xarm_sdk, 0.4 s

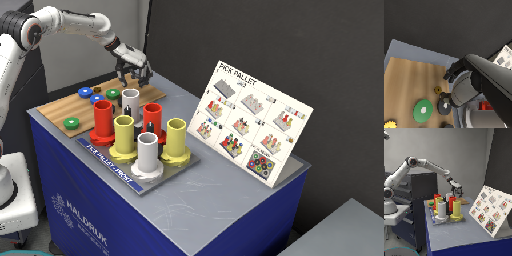R 659 435 90, -1 -1 -100, 98 -17 -1, 43, tips 21 34 176, 34 99 178, 9 99 178, -14 57 94, -31 56 85. Base. Camera 166 -1123 1053, 36 72 -59, 91 -41 6
arm.set_servo_cartesian([658.7, 435.2, 89.7, -179.6, 0.4, 80.0])
arm.set_gripper_position(271)
arm.move_thumb(21.3, 34.0, 176.3)
arm.move_index(33.8, 98.8, 177.8)
arm.move_middle(9.1, 98.9, 177.9)
arm.move_ring(-13.9, 56.7, 94.0)
arm.move_little(-30.6, 55.8, 84.5)
base.move(0.0, 0.0, 0.0)

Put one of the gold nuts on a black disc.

arm.set_servo_cartesian([659.1, 437.8, 57.3, -179.9, 0.0, 78.2])
arm.set_gripper_position(273)
arm.move_thumb(21.4, 34.1, 176.3)
arm.move_middle(9.1, 98.8, 178.0)
arm.move_little(-30.4, 55.8, 84.7)
base.move(0.1, 0.0, 0.0)
